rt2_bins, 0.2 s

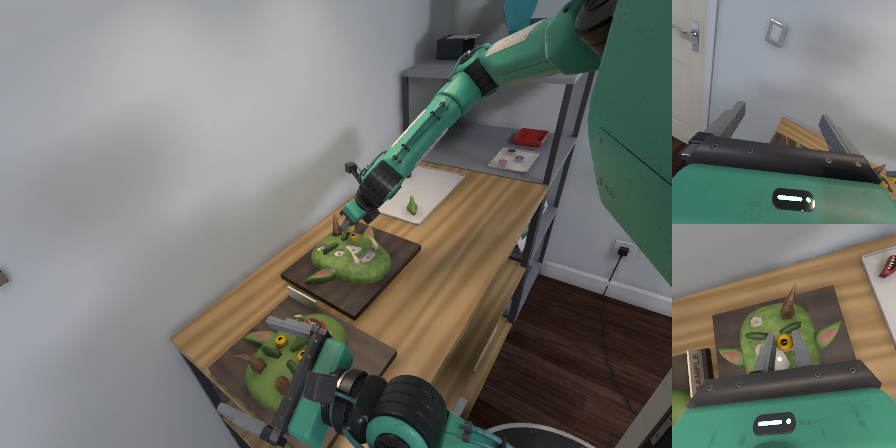R 534 -445 132, 49 -35 -80, -58 -82 0, 24. L 576 93 284, 95 -29 -7, -27 -93 23, 110. Base. Camera 374 339 688, 20 -80 -57, -98 -16 -13

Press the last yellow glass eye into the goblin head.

0 143 151 117 128 128 136 255 128 128 128 128 128 128 0 128 128 128
